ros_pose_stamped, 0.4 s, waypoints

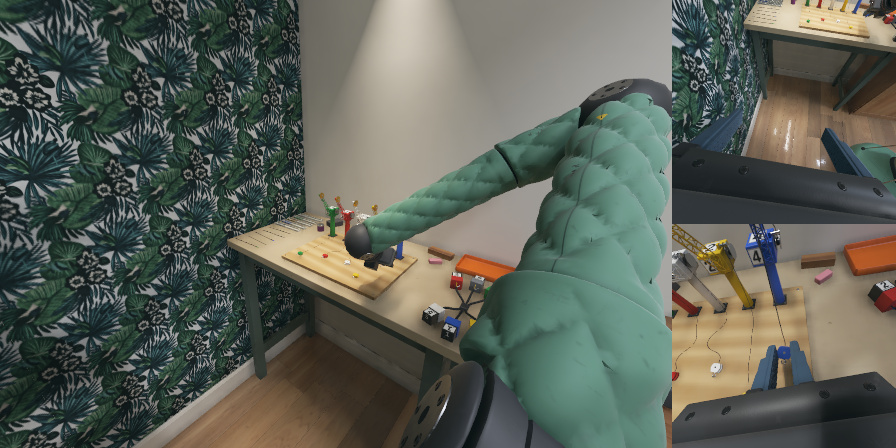R 415 -781 59, 5 -78 -63, -100 -7 0, 18. L 830 -31 197, 1 -76 -65, -99 7 -11, 110. Camera 112 -81 476, 53 -77 -37, -82 -57 0
right_pose: {position: {x: 0.4147, y: -0.7814, z: 0.0591}, orientation: {x: 0.659, y: -0.617, z: 0.314, w: 0.294}}
right_gripper: {position: 0.0179}
left_pose: {position: {x: 0.8298, y: -0.0315, z: 0.1968}, orientation: {x: 0.602, y: -0.681, z: 0.318, w: 0.270}}
left_gripper: {position: 0.1100}

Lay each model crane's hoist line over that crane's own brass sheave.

right_pose: {position: {x: 0.4086, y: -0.8287, z: 0.0498}, orientation: {x: 0.633, y: -0.594, z: 0.364, w: 0.338}}
right_gripper: {position: 0.0000}
left_pose: {position: {x: 0.8296, y: -0.0311, z: 0.1970}, orientation: {x: 0.601, y: -0.681, z: 0.318, w: 0.271}}
